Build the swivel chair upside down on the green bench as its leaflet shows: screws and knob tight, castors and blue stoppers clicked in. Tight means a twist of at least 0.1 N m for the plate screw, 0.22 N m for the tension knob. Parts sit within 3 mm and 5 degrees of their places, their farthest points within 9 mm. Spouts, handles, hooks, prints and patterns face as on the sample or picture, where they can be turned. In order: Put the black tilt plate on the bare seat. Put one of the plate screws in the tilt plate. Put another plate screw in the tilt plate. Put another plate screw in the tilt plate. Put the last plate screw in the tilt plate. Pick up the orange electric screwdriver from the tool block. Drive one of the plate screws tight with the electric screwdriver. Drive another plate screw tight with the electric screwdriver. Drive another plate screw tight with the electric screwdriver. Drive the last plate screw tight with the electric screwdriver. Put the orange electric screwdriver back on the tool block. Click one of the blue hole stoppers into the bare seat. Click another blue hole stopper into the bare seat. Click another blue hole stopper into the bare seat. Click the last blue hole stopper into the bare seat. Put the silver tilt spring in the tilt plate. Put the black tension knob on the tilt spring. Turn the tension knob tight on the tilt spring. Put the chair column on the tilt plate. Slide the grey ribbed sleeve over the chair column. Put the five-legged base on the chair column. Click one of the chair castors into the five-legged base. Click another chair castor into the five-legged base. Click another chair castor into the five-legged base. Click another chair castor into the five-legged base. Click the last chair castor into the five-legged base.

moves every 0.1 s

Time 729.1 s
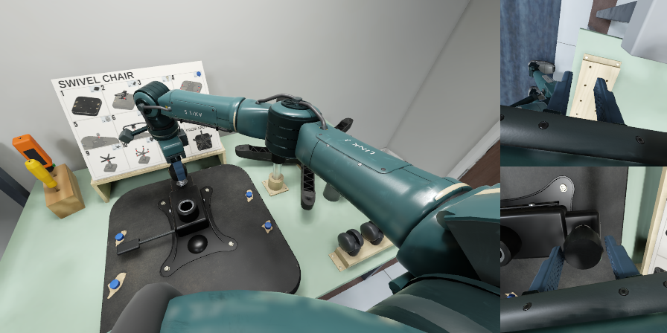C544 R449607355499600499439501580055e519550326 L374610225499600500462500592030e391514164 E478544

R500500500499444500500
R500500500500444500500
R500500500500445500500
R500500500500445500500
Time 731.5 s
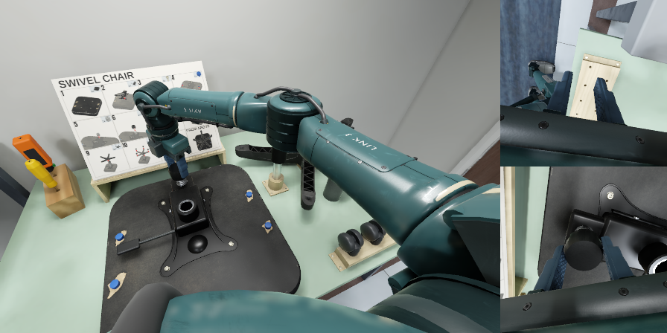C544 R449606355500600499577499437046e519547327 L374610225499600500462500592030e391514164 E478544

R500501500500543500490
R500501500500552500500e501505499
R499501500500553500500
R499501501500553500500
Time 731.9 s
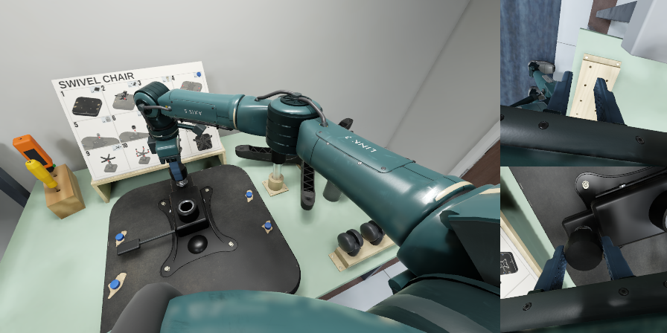C544 R449607355500600498518498402046e519548327 L374610225499600500462500592030e391514164 E478544

R499501501500553500500
R499501501500553500500
R499501501500553500500
R499501502501553500500
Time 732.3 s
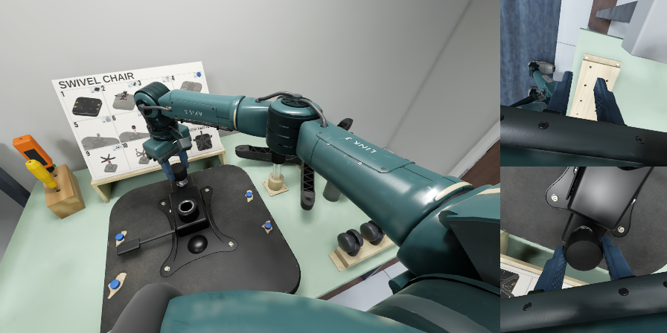C544 R449607355499600498443498418046e519549327 L374610225499600500462500592030e391514164 E478544

R500501502501553500500
R500501502500553499500
R500501503500550499500
R500501503500538499500
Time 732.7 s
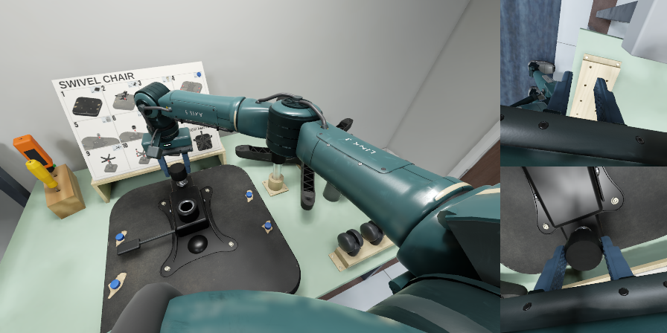C544 R449607355499600498402498481046e519550327 L374610225499600500462500592030e391514165 E478544

R500501503500527499500
R501501503500521499500
R501501503500520499500
R501500503500520499500
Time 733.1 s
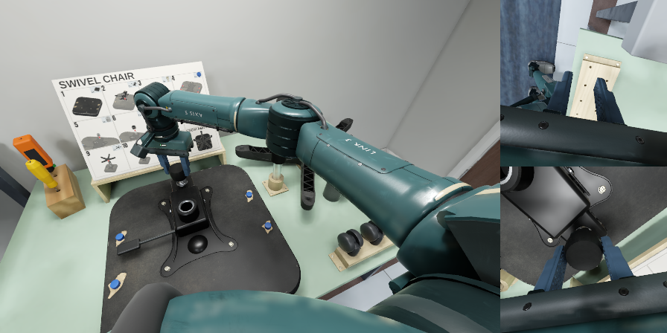C544 R449607355499600498401499517046e519550327 L374610225499600500462500592030e391514164 E478544

R501500503500520499500
R501500503500521499500
R501500503500521499500
R501500503500520499500
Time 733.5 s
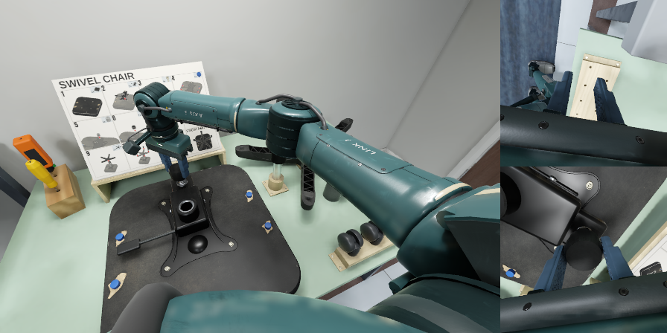C544 R449607355498600499411499545046e519550326 L374610225499600500462500592030e391514164 E478544

R502500503500519499500
R500500500500494500500
hold
hold
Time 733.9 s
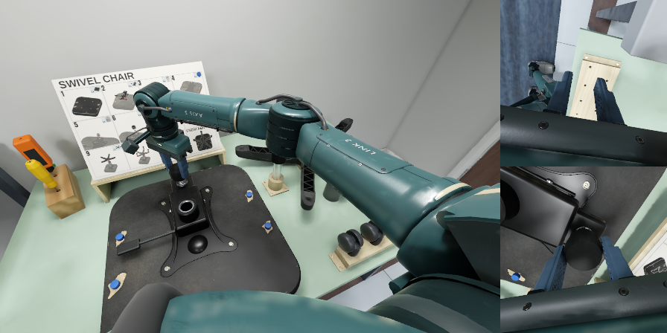C544 R449607354498600498412499547046e519550326 L374610225499600500462500592030e391514164 E478544

hold
hold
R500500500500502500500
R500500500500504500500
R500500500500504500500
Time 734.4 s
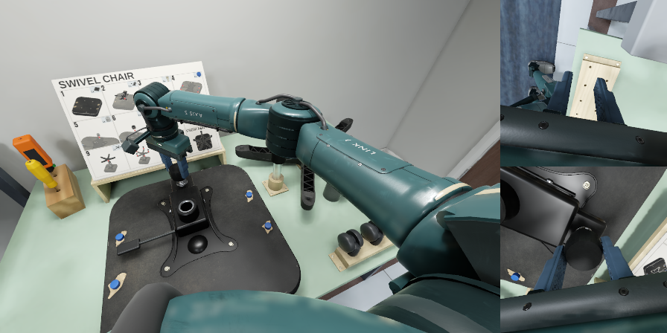C544 R449607354498600498412499548046e519550326 L374610225499600500462500592030e391514164 E478544

hold
hold
R500500500500502500520
hold
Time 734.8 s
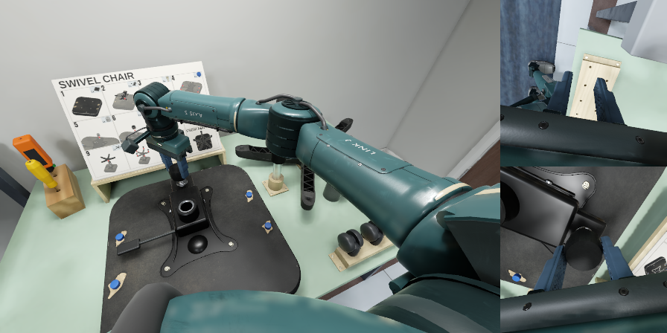C544 R449607354498600498413500549049e519550326 L374610225499600500462500592030e391514164 E478544

hold
hold
hold
hold
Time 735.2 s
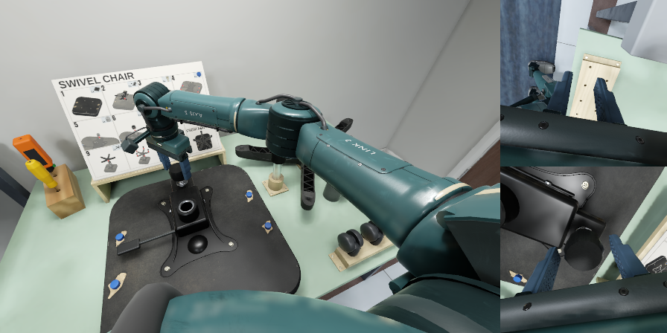C544 R449607354498600498414499550066e519550326 L374610225499600500462500592030e391514164 E478544

R500494500
R500482500
R504467501500496500509
R512457503500490500500
